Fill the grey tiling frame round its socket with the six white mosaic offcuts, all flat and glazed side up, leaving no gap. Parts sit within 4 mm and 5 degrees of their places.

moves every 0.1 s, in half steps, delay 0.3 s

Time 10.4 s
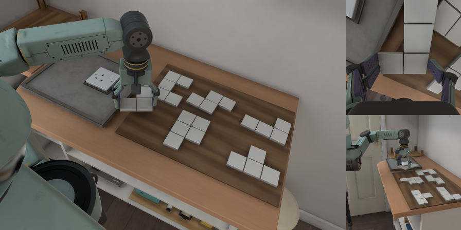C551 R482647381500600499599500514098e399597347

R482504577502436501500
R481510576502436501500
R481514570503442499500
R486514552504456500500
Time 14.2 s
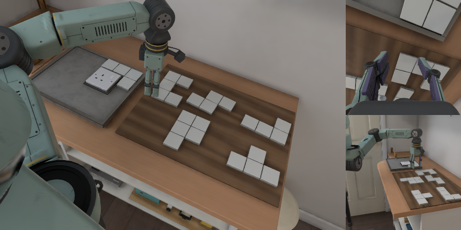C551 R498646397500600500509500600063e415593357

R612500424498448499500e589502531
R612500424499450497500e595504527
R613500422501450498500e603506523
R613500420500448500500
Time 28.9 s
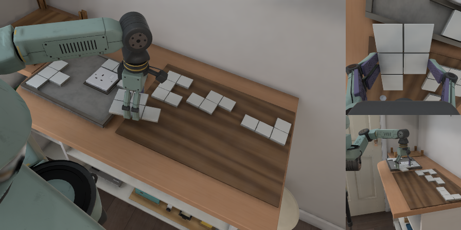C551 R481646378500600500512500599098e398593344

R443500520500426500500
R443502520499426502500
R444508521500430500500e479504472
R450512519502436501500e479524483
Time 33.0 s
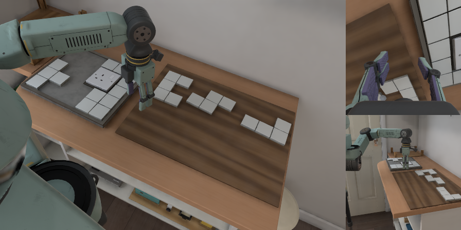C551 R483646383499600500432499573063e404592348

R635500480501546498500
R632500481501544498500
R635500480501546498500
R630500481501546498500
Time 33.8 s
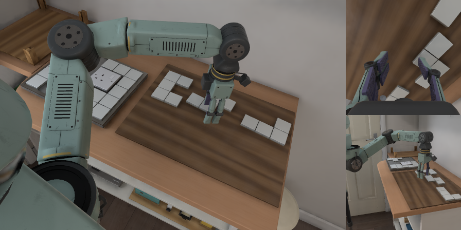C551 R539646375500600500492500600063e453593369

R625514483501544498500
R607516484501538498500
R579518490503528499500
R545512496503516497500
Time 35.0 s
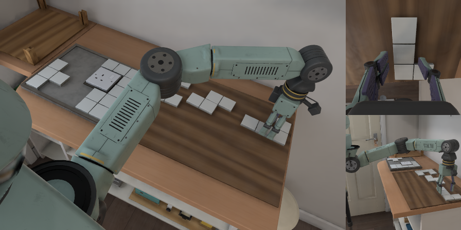C551 R588651367500600500550500586063e499601362

R499512502
R499516504500500500493
R499516502
R500510500
R500506500
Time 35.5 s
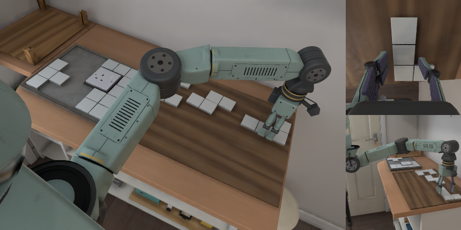C551 R588652367500600500550500586063e499602362

hold
R500502500500500500483
hold
hold
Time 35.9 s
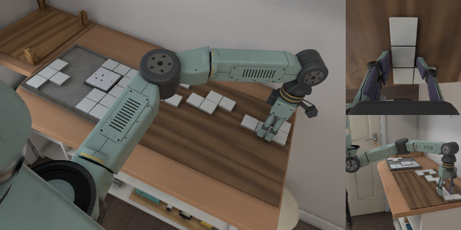C551 R588654367500600500550500586056e498603363

hold
hold
hold
hold
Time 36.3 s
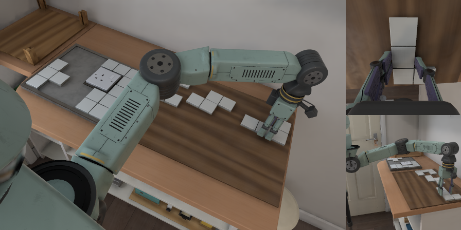C551 R588654367500600500550500586048e498603363

hold
R500492500
R497482501
R480470503
R455468506
R418468513500498500500
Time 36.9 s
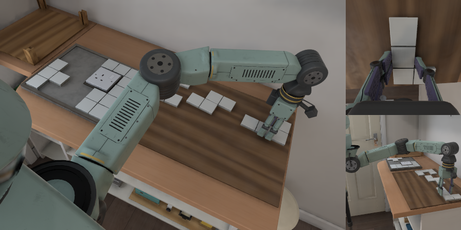C551 R588654367500600500550500586048e498603362

R388472516
R370474519
R366480518497498501500
R363490519
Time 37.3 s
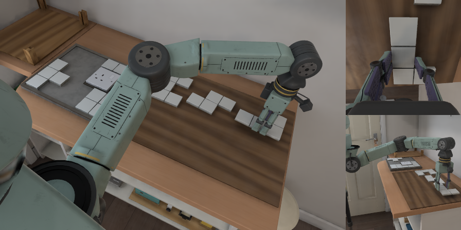C551 R579648369500600501550499587048e489599365

R361496520
R362498518
R363498519499498502500
R361498520
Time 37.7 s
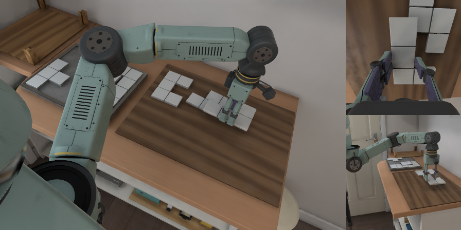C551 R552644373501600501549499587048e461596370

R361500520
R359500519497498501500
R363500519
R363500519
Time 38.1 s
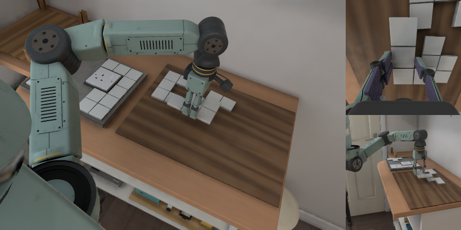C551 R523644377501600501548499588048e434597367

R361500520499498502500e396496425
R361498520e402494416
R363498519e415500417
R361500520e424492410
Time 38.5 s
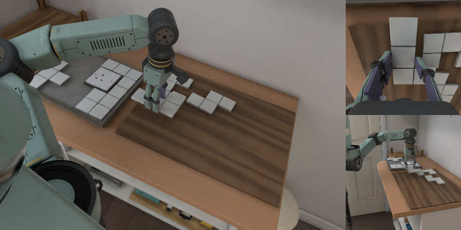C551 R495644381501600500548500588048e409602357

R363500519499498502500e436492412
R363500519
R365502520e453506423
R367508521e462490423
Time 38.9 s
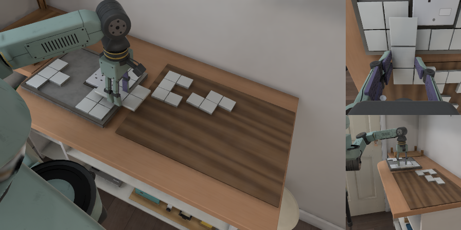C551 R466644385501600500547500588048e390601339

R375512517501498503500e470496434
R407514513e478512457
R434516508e486516475
R468512505e494510489
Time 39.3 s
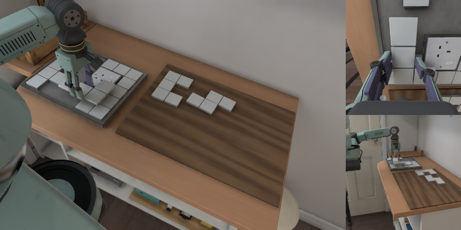C551 R437645389501600499546500589048e379601322

R488508502e497506497
Re498504499
hold
R502500501
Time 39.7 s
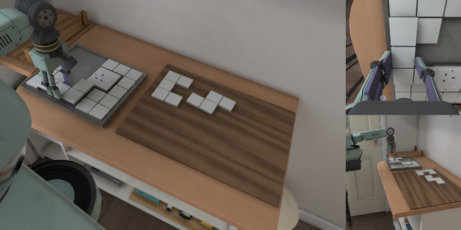C551 R422648391500600500545500589048e376603315

hold
hold
R501500498
R501504496501498498500
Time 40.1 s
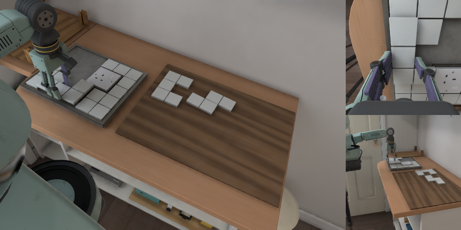C551 R422649391499600500545500589048e376604315

R501506498
R500508500
R500508500
R500510500
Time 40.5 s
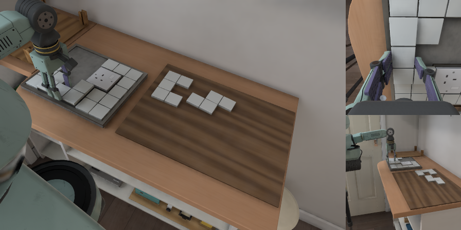C551 R423650391500600500545500589048e376604315

R500508500
R500508500
hold
hold
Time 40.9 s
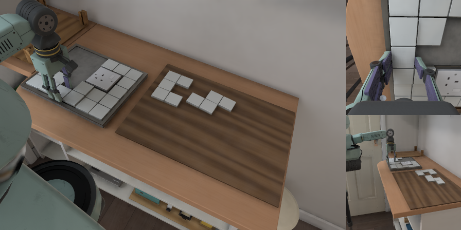C551 R422652391500600500545500589048e375605315

hold
R500500500500500500510
R500500500500500500507
hold
hold
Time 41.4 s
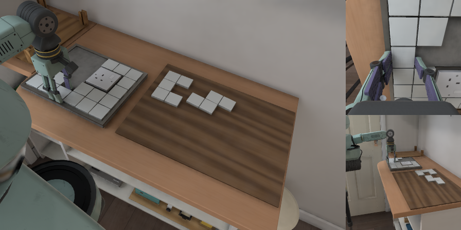C551 R422652391500600500545500589048e375606315

R500494500
R500486500
R510478502500496500540
R528472507500488500540
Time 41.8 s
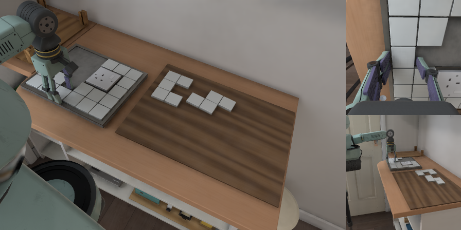C551 R422652391500600500545500589055e375606315

R555474518500474500540
R584482527500460500540
R603492532500450500540
R615498535500444500535
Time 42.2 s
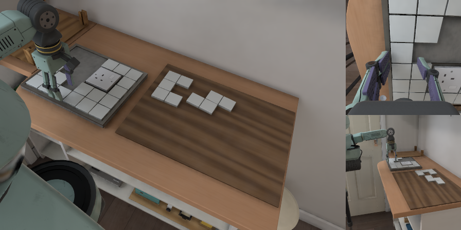C551 R425648391500600500541500591062e376603317

R621500537500442500500
R617500536501444498500
R617502536501444498500e570496579
R617508536501442498500e574506579
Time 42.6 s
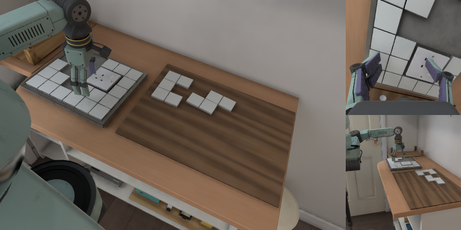C551 R442646397500600500513500599091e386596331

R616514537501442498500
R616512537502444501500
R619512536502444501500e593516569
R619514536503444499500e593526565
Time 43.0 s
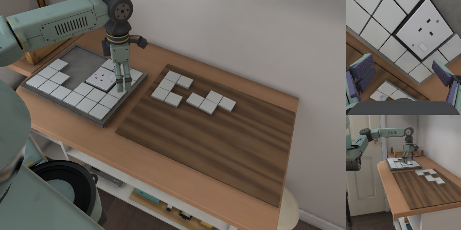C551 R471647405500600499467501594113e402594348

R616516537501442498500
R615516537503444499500
R595518531503454499500
R570516524503466499500
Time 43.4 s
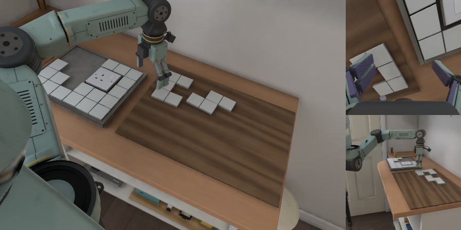C551 R495649413500600499432500573113e421595362

R542514514503478499500
R517512507
R501508503
hold
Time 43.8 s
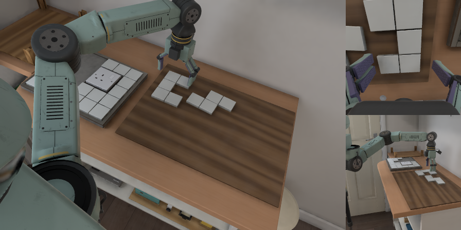C551 R515652419500600499411500546113e440597369

hold
R499506502
R499512502498500499493
R500514500
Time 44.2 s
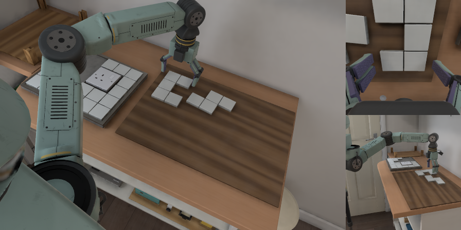C551 R517654420500600500409500542113e442597369

R500512500
hold
hold
R500502500500500500483
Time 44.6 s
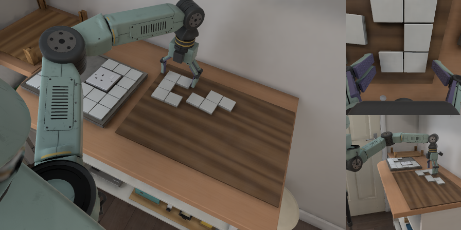C551 R517656420500600500410501543110e442598370

hold
hold
hold
hold
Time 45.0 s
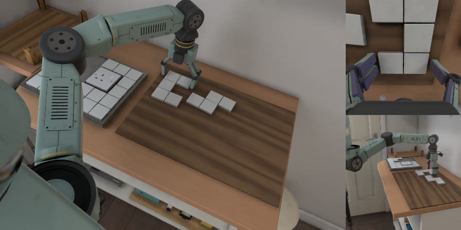C551 R517657420501600500410501543105e442599370

hold
hold
hold
R500490500
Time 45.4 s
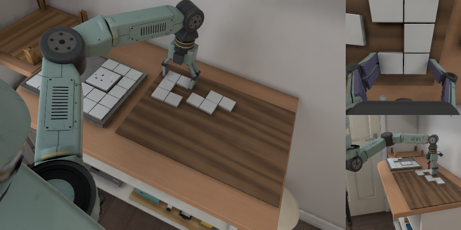C551 R517657420500600500410501543098e442599370

R497480501500502500500
R482470502500510500500
R462468504500522500500
R432468510499538502500
R409472513499552502500
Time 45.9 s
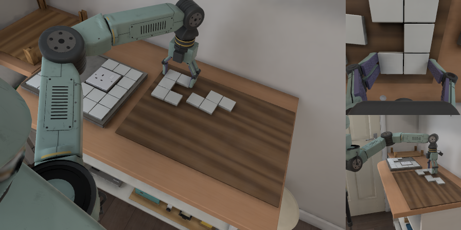C551 R517655420501600500410501544098e442598369

R395476515500562500500
R391482515498564499500
R388488516499564502500
R386494517499566502500
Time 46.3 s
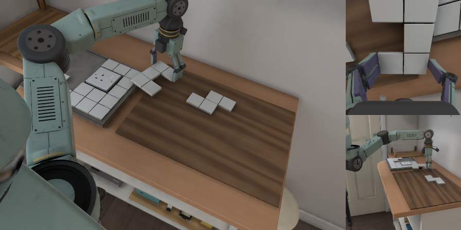C551 R501649422500600500428500569098e433596367

R389498514499566502500
R389500514499566502500
R388502516499566502500
R390504517499566502500
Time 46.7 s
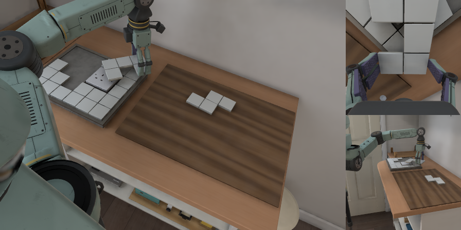C551 R478646425501600500468500595098e418598361

R391508515499564502500
R400512514501560503500
R423514510502546501500
R450512508500530500500
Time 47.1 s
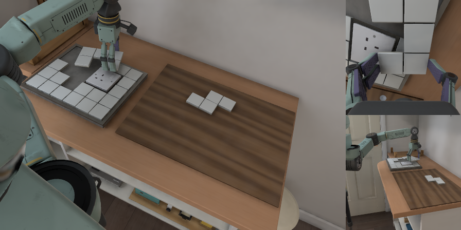C551 R455647429501600500516500599098e407602355

R475510503499516502500
R493508502
hold
R502500501502500501500
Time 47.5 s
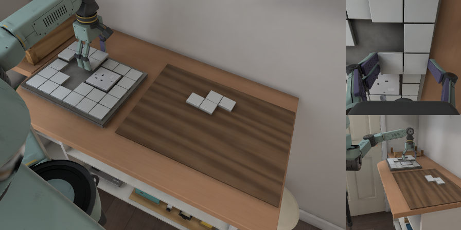C551 R440650431501600499544500590098e400605352

hold
hold
R500500500
R500502500
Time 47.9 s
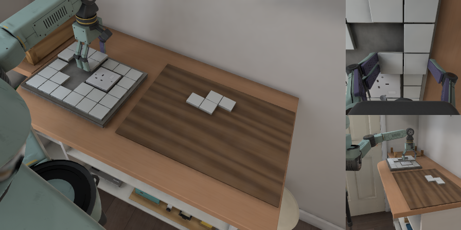C551 R440651431500600500545500589098e400606352

R500506500
R501508498
R501508498
R498508499
R498508499
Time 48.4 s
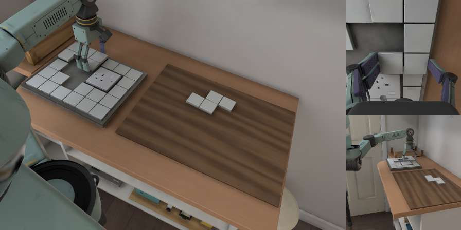C551 R440652431500600500545500589098e400606352

R500508500
R500506500
hold
R500500500
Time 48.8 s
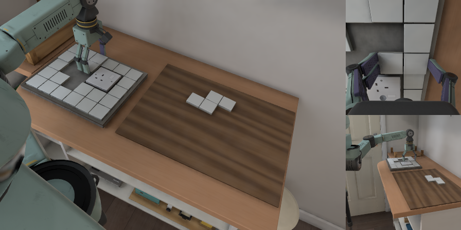C551 R440654431500600500545500589098e399607351

hold
hold
R500500500500500500510
R500500500500500500507
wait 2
